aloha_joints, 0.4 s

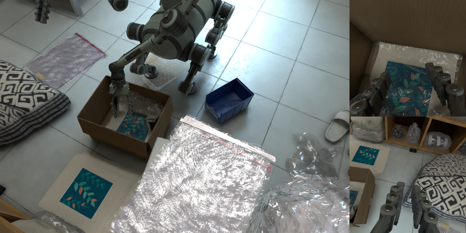R joints 14 9 32 128 23 -104 160, 528 -399 584, 70 -1 -71, 0 -100 1, 14. L joints 54 -12 -118 37 42 -58 -67, 599 -40 192, 46 25 -85, 47 -88 0, 64. Torso joints 64. Camera 1043 479 1227, -46 -23 -86, -45 89 0
[0.941, -0.214, -2.063, 0.654, 0.734, -1.016, -1.174, 0.55, 0.244, 0.156, 0.562, 2.234, 0.400, -1.808, 2.795, 0.12, 0.064]

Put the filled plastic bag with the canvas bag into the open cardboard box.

[0.957, -0.199, -2.059, 0.694, 0.732, -1.034, -1.164, 0.55, 0.244, 0.156, 0.562, 2.235, 0.400, -1.808, 2.795, 0.12, 0.064]
